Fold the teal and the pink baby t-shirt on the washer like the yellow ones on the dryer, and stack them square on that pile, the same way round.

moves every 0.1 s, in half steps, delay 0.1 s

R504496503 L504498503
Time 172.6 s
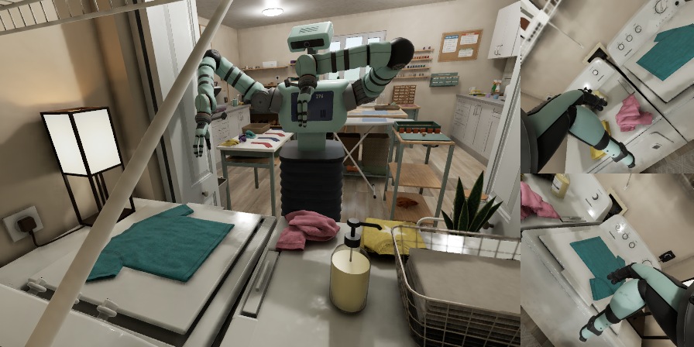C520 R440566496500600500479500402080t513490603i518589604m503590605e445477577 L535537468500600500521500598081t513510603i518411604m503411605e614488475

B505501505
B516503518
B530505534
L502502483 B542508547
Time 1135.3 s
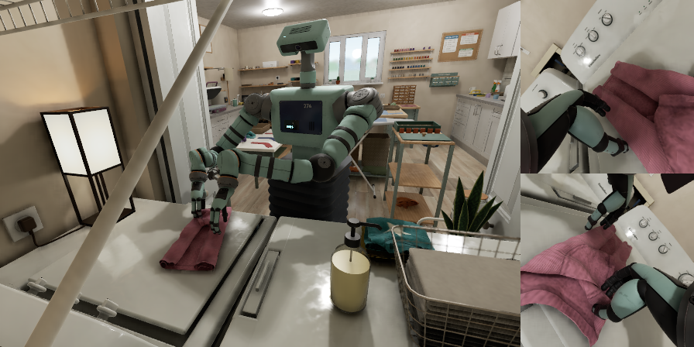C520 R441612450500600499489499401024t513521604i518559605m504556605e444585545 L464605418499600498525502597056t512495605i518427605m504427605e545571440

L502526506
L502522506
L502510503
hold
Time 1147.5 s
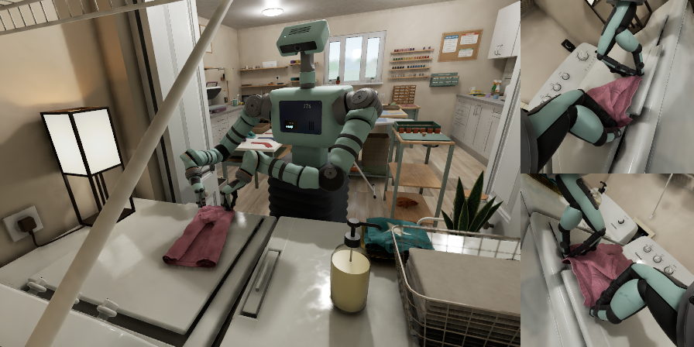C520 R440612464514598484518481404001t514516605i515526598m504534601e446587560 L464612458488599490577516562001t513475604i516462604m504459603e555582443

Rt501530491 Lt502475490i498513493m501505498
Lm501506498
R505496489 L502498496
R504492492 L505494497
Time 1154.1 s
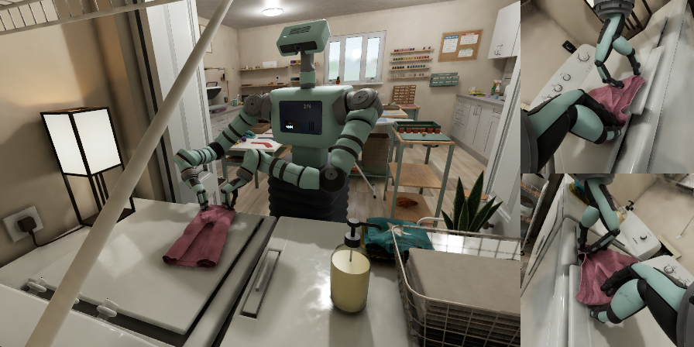C520 R440612462510599490549487414028t512516605i518557605m503557605e440582554 L465611458487599490577516561000t514474605i519462604m503460605e555582443

R503502498496500498500t500506500i500494500m500495500
Rt500506500i500494500m500495500
R504500499497500499500t500506500i500494500m500495500
R503500498496500498500t500506500i500494500m500495500
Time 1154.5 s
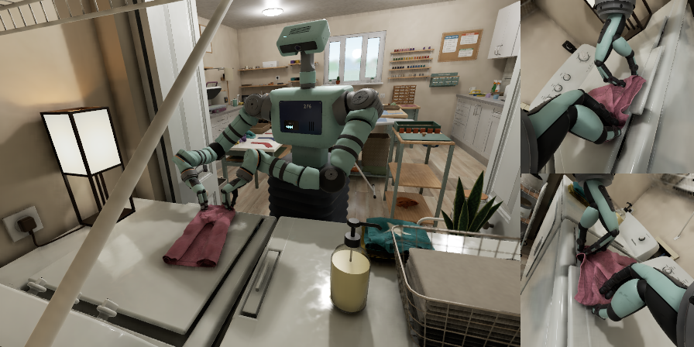C520 R440612461511599488549484414017t512521605i518550606m503551605e441583554 L465611458487599490577516561000t514474605i519462604m503460605e555582443

R503500498496500498500t500506500i500493500m500495500
R504500499497500499500t500506500i500493499m500494500
R506500498497500499500t500507499i500493498m500494499
R504500499497500499500t500507499i500494498m500494499
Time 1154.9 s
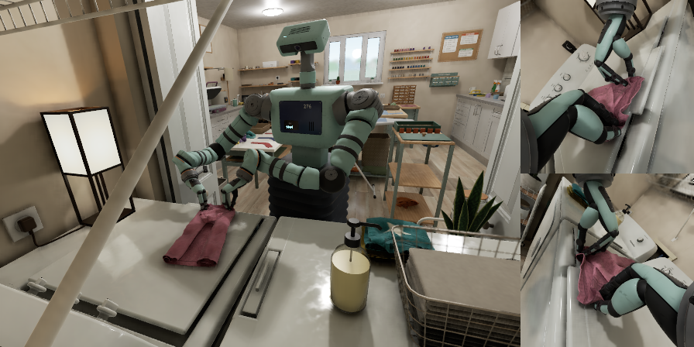C520 R441612461512598486548482414004t513527605i518543606m503545606e442583554 L465611457487599490577516561000t514474605i519462604m503460605e555582443

R503500498497500499500t500507500m500494500
R503500498497500499500t500502500
R503502501t500509497i499495498m501497498
Rt502520493i498489495m501494496
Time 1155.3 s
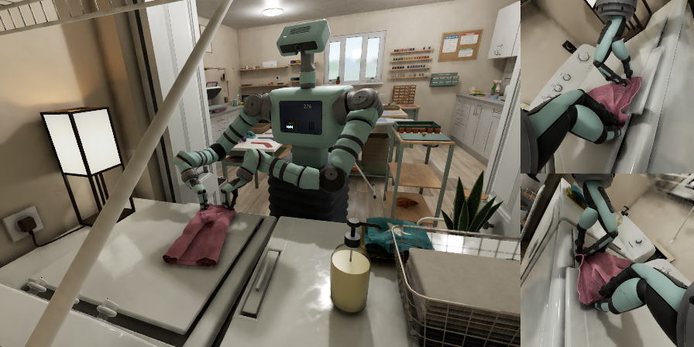C520 R441612460513598484548480415001t513528606i519541605m503541606e442584554 L465611458487599490577516561000t514474605i519462604m503460605e555582443

Rt503528488i497484492m501491495
R503500501t503529487i497483491m501490495
hold
R501500502i497482491
Rt504527488
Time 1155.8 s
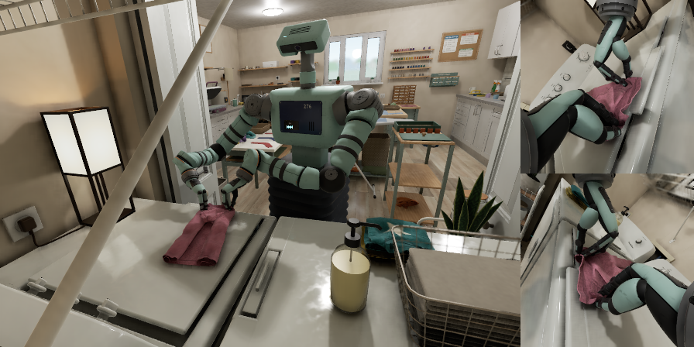C520 R441612460513598484548480415000t512530605i518542605m502540605e442584554 L465611457487599490577516561000t514474605i519462604m503460605e555582443

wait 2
R502496503500500500500t504528488 L502494503498500501500t500486496m501504498
R503490505497500499500 L503490505t500485496
R505486507496502501500t504528487 L503486505496502501500
R505484507496502501500i497481490 L506484505496502501500
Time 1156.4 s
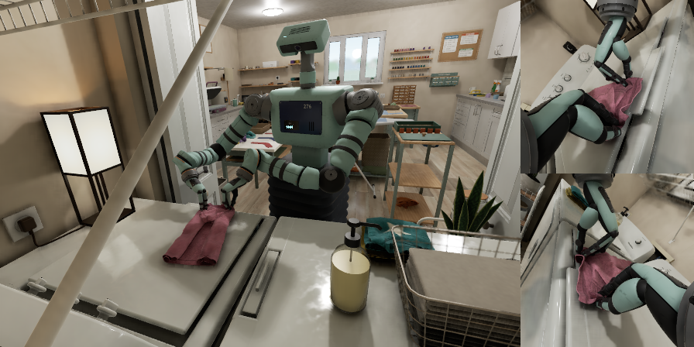C520 R441611461513598483548479415000t512531605i518542605m502540605e442584555 L465610458487599489577517561000t514474605i519462604m504461605e555582443

R507484507496500501500 L507484507496500501500
R508482509494500502500 L508484509493500500500
R507482510494502502500 L507484510493502500500
R507484510493502500500 L507486510494502502500
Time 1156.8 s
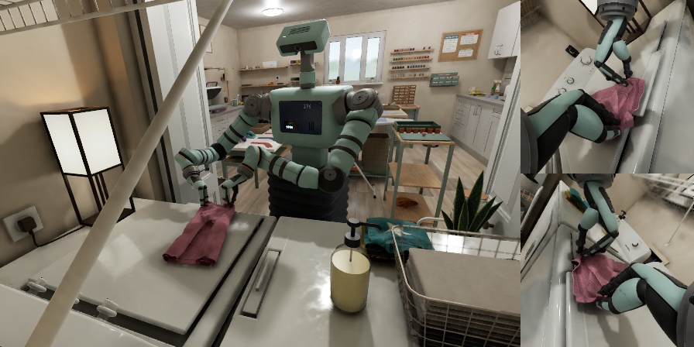C520 R442608462512597479548476416000t513531605i519541605m502540605e443584558 L466607459487598485578520560000t514473605i519461604m504460605e555583444

R508484512493502500500t503528487 L510486510491502501500
R509484513493502500500 L511486512491502501500
R511488516491502501500 L512488514491502501500
R514488517491502501500 L513490515491502501500
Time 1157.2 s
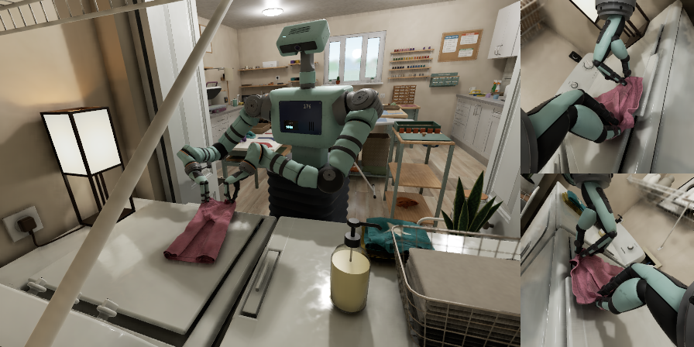C520 R443605465511596474546472416000t513531605i519541605m502540605e444585562 L467605461485597479579524557000t514473605i519461604m504460605e554583445

R514490517491502501500 L514490517491502501500
R515490519491502501500 L514490517491502501500
R515490519491502501500 L516490516491502501500e499502503
R518490519491502501500 L516490516491502501500
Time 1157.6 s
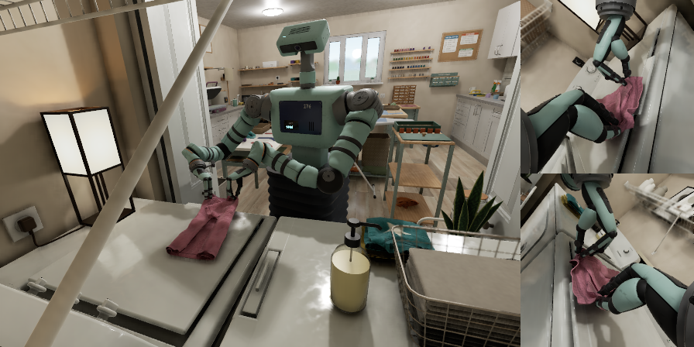C520 R445603468510594467545466417000t513531605i519541605m502540605e448587568 L469603464484595473579528554000t514473605i519461604m504460605e555585447

R517490517491502501500 L516490516491502501500
R517488517491502501500 L516488516491502501500
R516488516494502502500 L515486514494502502500
R515486514494502502500 L514486513496502501500
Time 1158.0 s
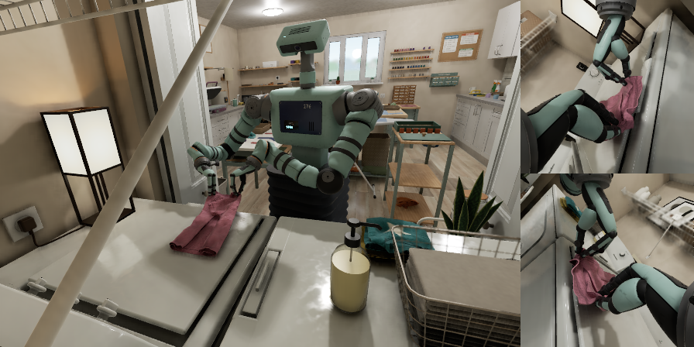C520 R448602472508592461544461419000t513531605i519541605m502540605e452589574 L472601468483593467580533551000t514473605i519461604m504460605e555586448

R515484514e517506515 L514484513496502501500
R514482513496500501500e514504513 L512482511496500501500
R512480511496502501500 L511480509496500501500
R511480509496502501500 L511482509496502501500
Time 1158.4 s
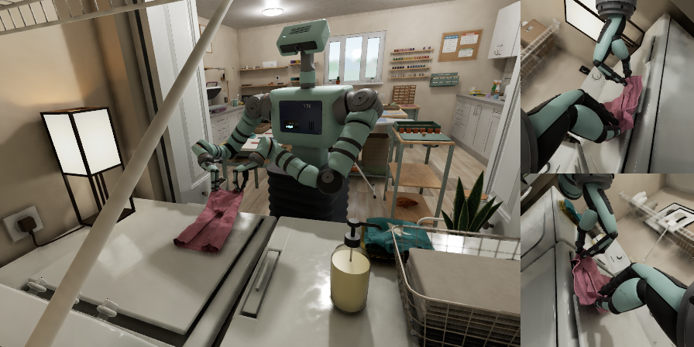C520 R451599475507590457544459420000t513531605i519541605m502540605e455589577 L475598470482592464580535549000t514473605i519461604m504460605e556587450

R510482510 L511482509
R510482508497500499500 L510482508498502501500
R509484506497502499500 L509484506
R509486506 L508486504497500499500
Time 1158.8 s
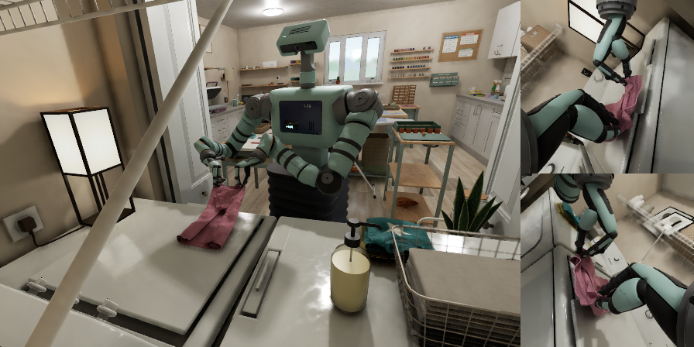C520 R453595477507589455543457421000t513531605i519541605m502540605e456589580 L476595472481591463581536547000t514473605i519461604m504460605e556588451

R506490505
hold
L503496501
hold
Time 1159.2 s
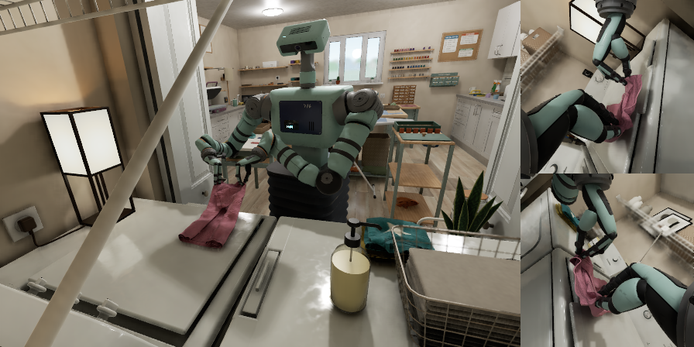C520 R453593478506589454542456421000t513531605i519541605m502540605e456588581 L477593472481590462581537546000t514473605i519461604m504460605e556588452

hold
hold
R503490498498500501500 L503492498498500501500
R504484495497500502500 L502486496497502502500
R503482493497502502500 L503482493e494490487
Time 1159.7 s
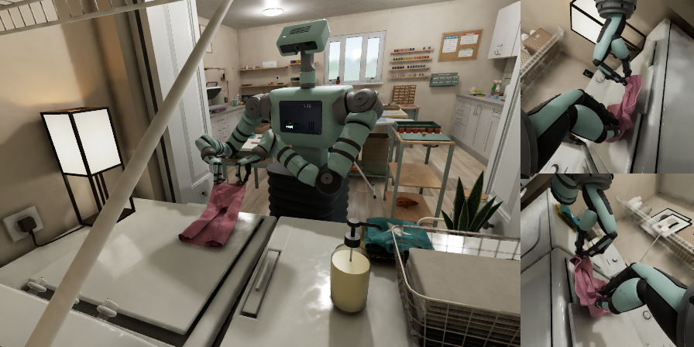C520 R453592477506588454542456421000t513531605i519541605m502540605e456588581 L477592472481590461581537546000t514473605i519461604m504460605e555588452

R502480492497502502500 L502480492497502499500
R500478490496500501500 L500480490496500501500
R500478490496500501500 L502478489496500501500
R500480490496502501500 L501478487496502501500
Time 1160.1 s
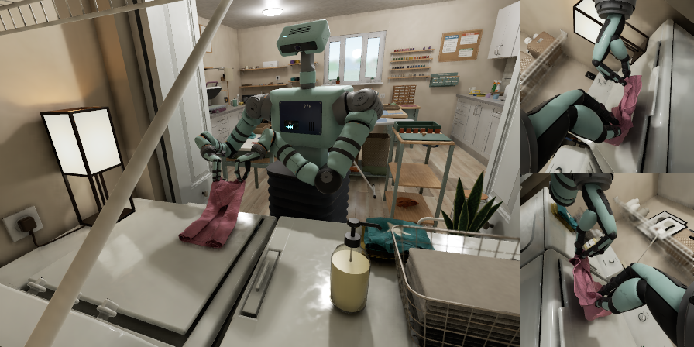C520 R453589475505587451542454422000t513531605i519541605m502540605e454588579 L477588470480589459581539544000t514473605i519461604m504460605e554586450

R502478489494502502500 L501478487495502503500
R503478486495502503500 L501480484495502503500
R501480484497502502500 L501482484496502501500
R500482483496502501500e495504479 L500482483i498508496
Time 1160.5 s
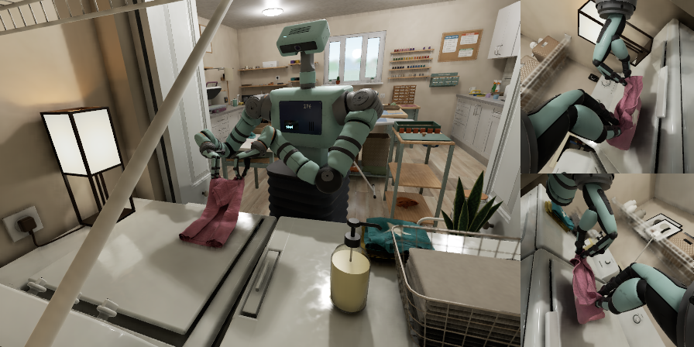C520 R453585472503586448542452423000t513531605i519541605m502540605e453588576 L476584467478587456581541542000t514473605i519461604m504460605e554585448

R499484481e493502476 L498484480
R498486480503502501500e483496473 L498486477503502501500
R497484475507502500500e476490468 L496486473504502499500i496507497
R498484472506502498500 L497486471504502499500
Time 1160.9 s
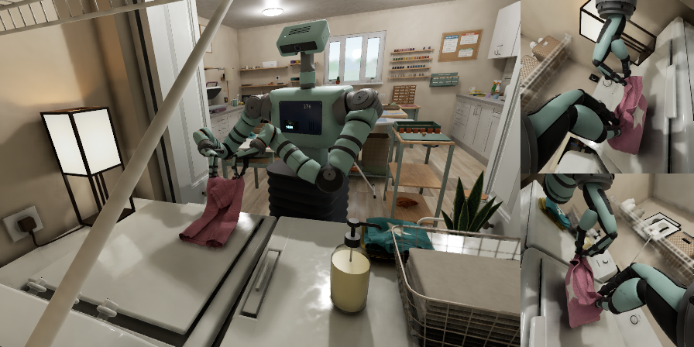C520 R452582468502586449541452422000t513531605i519541605m502540605e450588572 L475582462478588457582541541000t514473605i520462604m504460605e554583444

R498486470506502498500 L497486468507502500500
R497488468506502498500 L497488468507502500500i499508496e505482472
R496486466506502498500 L496488466506502498500e505480472
R495488465507502500500 L497488463506500498500e506480474
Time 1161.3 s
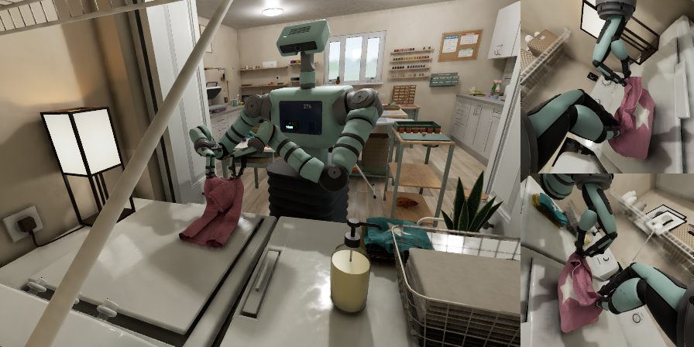C520 R451580461503588453539455419000t513531605i519541605m502540605e445585564 L474580455478590462583538542000t512473605i517461604m504460605e556579439

R495488465507502500500 L497488463509502499500
R496490466506502498500 L497492463509502499500
R496492466506502498500 L495494465506502498500
R496496466507500500500 L495496465506502498500
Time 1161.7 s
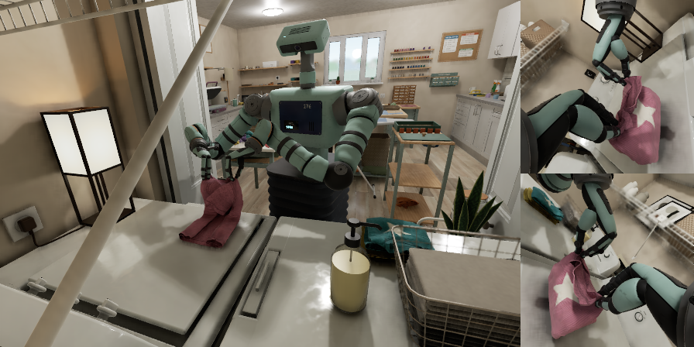C520 R449578453504591458537460417000t513531605i519541605m502540605e440582555 L472578447479592468584534543000t513473605i518461604m504460605e558575433

R497498468509500499500 L494496467507500500500
R496502469508502497500 L496502469509500499500
R496504469506502498500 L496506469508502497500
R497508471507500500500 L497510468506502498500
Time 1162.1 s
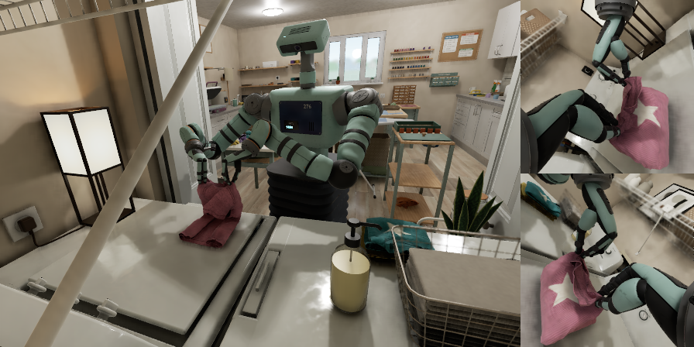C520 R447579446505593463536464414000t513531605i519541605m502540605e438579546 L470579439481594473585530544000t513473605i518461604m504460605e559573429

R497512471507500500500e504498463 L496512469507500500500
R496514469506502498500 L496514469509500499500
R495516472508502497500 L497514471509500499500
R495516472509502499500 L495516472506500498500
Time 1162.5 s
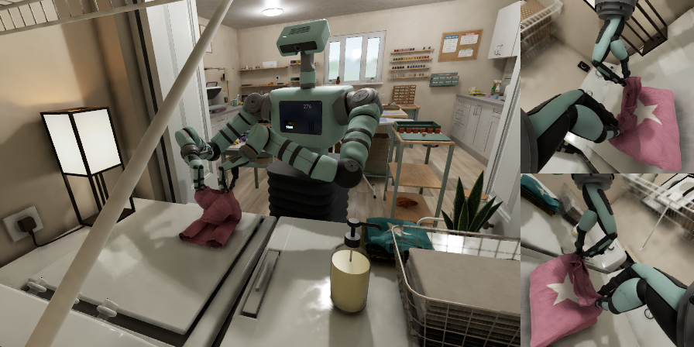C520 R446583439506595469535469412000t513531605i519541605m502540605e438578539 L469582433482596479585526545000t513473605i518461604m504460605e562571427

R495516472507502500500 L495518472506502498500
R496518473506500498500 L495518472507502500500e509490489
R496518473506500498500 L496518473507500500500
R496516473504502499500 L496518473506500498500
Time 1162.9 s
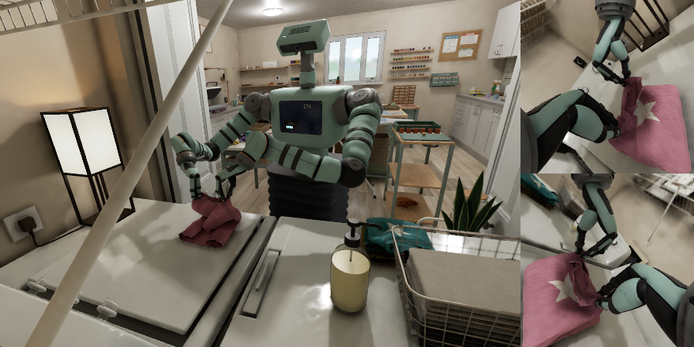C520 R444587433508596474535473410000t513531605i519541605m502540605e439577532 L467587426483597484586522546000t513473605i518461604m504460605e564570425

R496516476504502499500 L496516473506500498500
R496514476504500499500 L497516475
R497514478503500501500 L497516478503502501500
R495516479503502501500 L497516478
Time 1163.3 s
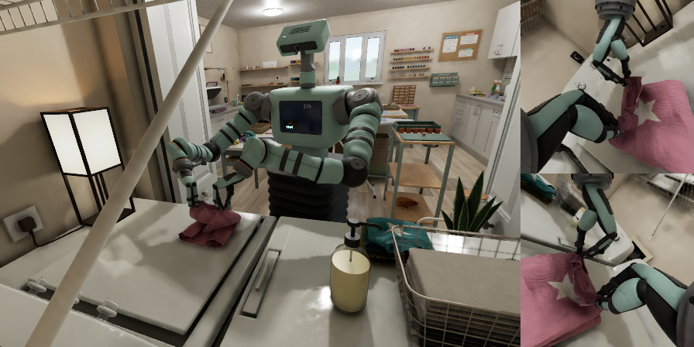C520 R443592427509597478534476409000t513531605i519541605m502540605e440576526 L466592420484598488586520547000t513473605i518461604m504460605e565569424

R496516481 L497516478502500499500
R496516481 L496518481502500499500
R496516481503500501500 L496516483503500501500
R497516482 L497516482503500501500
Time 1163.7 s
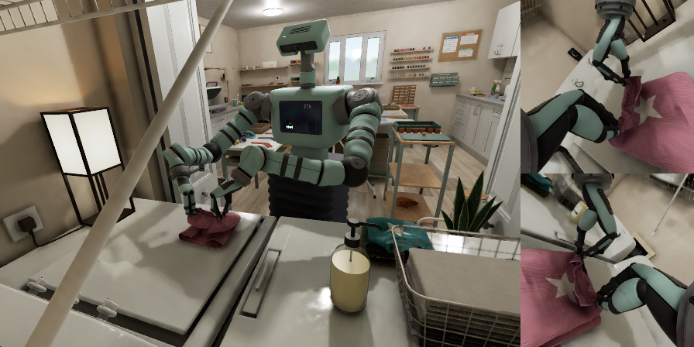C520 R441596422509597479534478408000t513531605i519541605m502540605e442575522 L464596416485598490587518547000t513473605i518461604m504460605e565569424

R500514486 L497516482
R498512487500502500500 L497514485502500499500
R498512487503502501500 L498512487
R498510487 L499510488
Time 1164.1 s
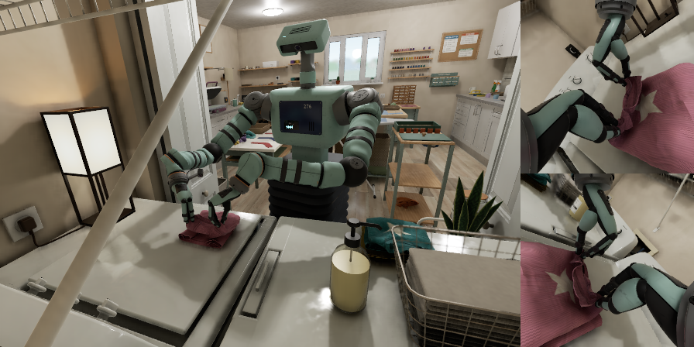C520 R440600419509598481533479408000t513531605i519541605m502540605e443575518 L463600412485599492587517547000t513473605i518461604m504460605e564569424

R499508491 L500508490501500502500
R499504496500500500500 L501504494
L502500499500500500500
hold
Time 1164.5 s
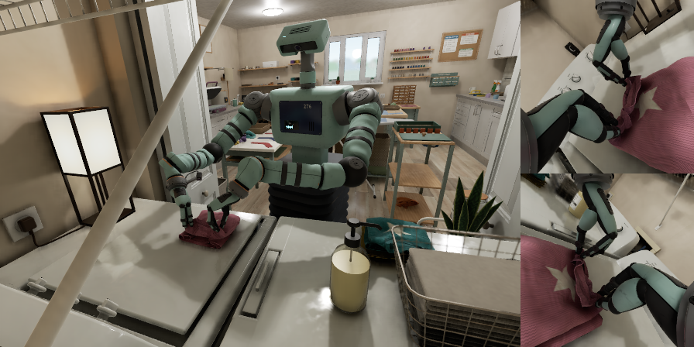C520 R440602417509598482533480408000t513531605i519541605m502540605e444574515 L463602410485599492587517547000t513473605i518461604m504460605e564569424

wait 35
R502496503 L502496503
R503496505 L503496505
R505498507 L503498508
R504498509 L504498509500502500500
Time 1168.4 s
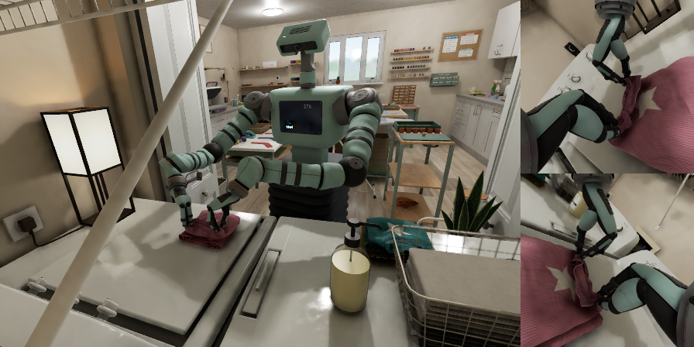C520 R440602417509598482533480408000t513531605i519541605m502540605e444574516 L463602410485599492587517547000t513473605i518461604m504460605e564569424

R504498509 L504498509
R504498509502502499500 L506496508
R505498511 L506496508
R504498509 L505498507
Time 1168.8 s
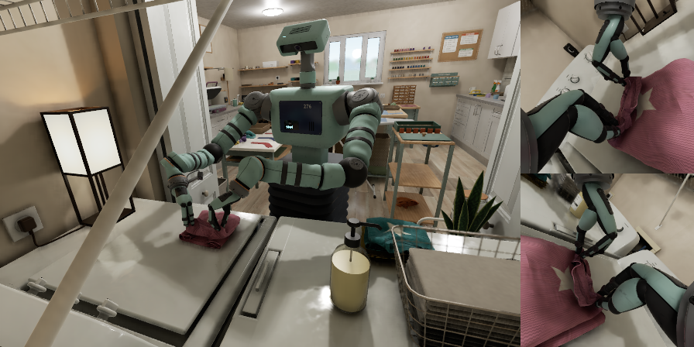C520 R440602419509598482532480407000t513531605i519541605m502540605e444575517 L463602412485599492587517546000t513473605i518461604m504460605e564569424

R505498507 L503498508
R505496507
L502496503
hold
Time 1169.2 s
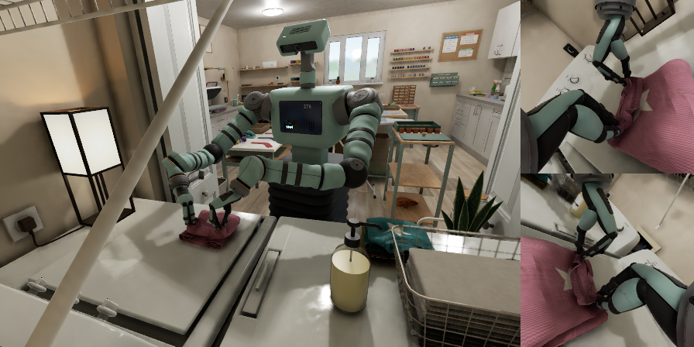C520 R441603420509598482532480407000t513531605i519541605m502540605e444576519 L463602413485599492587517546000t513473605i518461604m504460605e565570424

hold
hold
hold
L504496502
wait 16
R502492506 L505490507
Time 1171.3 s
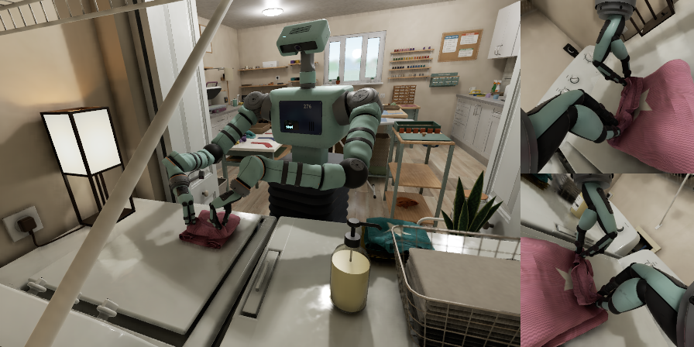C520 R441602420509598482532480407000t513531605i519541605m502540605e444576519 L464602413485599492587517546000t513473605i518461604m504460605e565570424

R505484511497500499500 L505484511
R506480515 L506480515497500499500
R505478518496500501500 L505478518
R506476520 L506478520498500501500
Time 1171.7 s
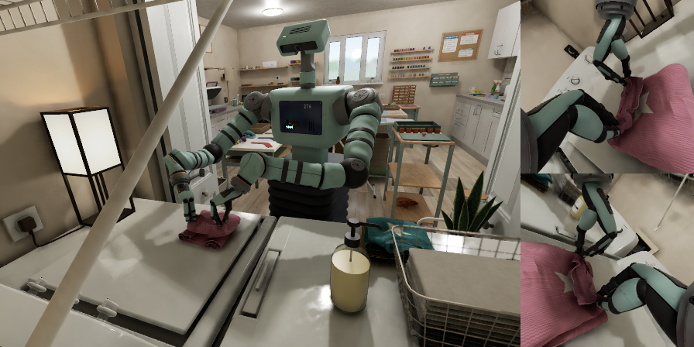C520 R441600422510598481532479408000t513531605i519541605m502540605e443576521 L464600415485599491587517546000t513473605i518461604m504460605e565570424

R508476522497500502500 L508476522497500502500
R509476523497500502500 L509474523496500501500
R509474523496500501500e498508518 L510474525496500501500
R508474526496500501500 L508474526496500501500e498494497
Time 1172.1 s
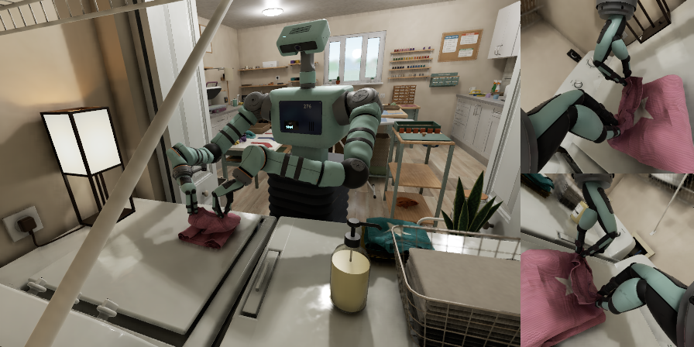C520 R442596427508597478532477408000t513531605i519541605m502540605e441577526 L465595420485598489587519546000t513473605i518461604m504460605e565570424

R510474529496500501500 L509474528496500501500
R510472529494500502500 L510472529494500502500
R512472531494498502500 L512472531494500502500
R512474531494498502500 L510474532494500502500
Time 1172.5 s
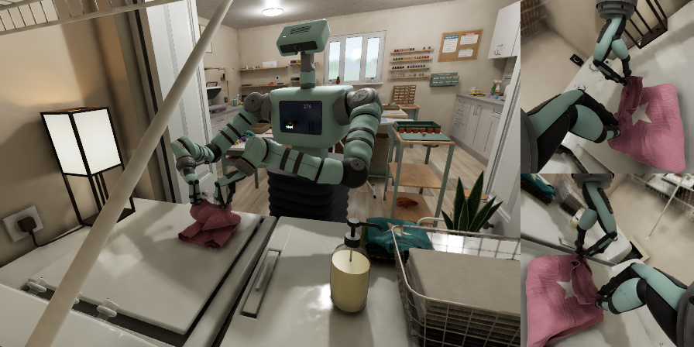C520 R444590432507596474532473409000t513531605i519541605m502540605e440578532 L467590425484598485587521545000t513473605i518461604m504460605e565570424

R510474532494500502500 L510474532494500502500
R511476534494500502500 L512476531494500502500
R513478533494500502500 L512478531494500502500
R512482531493500500500 L511482534494500502500
